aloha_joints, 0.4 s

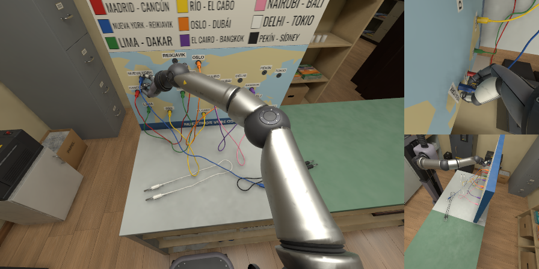R joints 103 7 78 53 127 31 -6, 695 159 292, 69 71 10, -12 25 -96, 13, tips 12 22 104, 13 58 105, 6 36 62, -9 34 55. Torso joints 789. Base. Head -6 49. Camera 129 -8 609, 66 -7 -75, -10 -99 0
[1.790, 0.127, 1.360, 0.921, 2.212, 0.545, -0.112, 0.16, 0.012, 0.022, 0.104, 0.013, 0.058, 0.105, 0.006, 0.036, 0.062, -0.009, 0.034, 0.055, 0.789, 0.000, 0.000, 0.000, -0.100, 0.850]

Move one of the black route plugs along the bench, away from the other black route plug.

[2.022, 0.325, 1.119, 1.386, 2.118, 0.393, 0.231, 0.18, 0.012, 0.020, 0.104, 0.012, 0.058, 0.105, 0.005, 0.036, 0.062, -0.009, 0.034, 0.055, 0.790, 0.000, 0.000, 0.000, -0.100, 0.850]
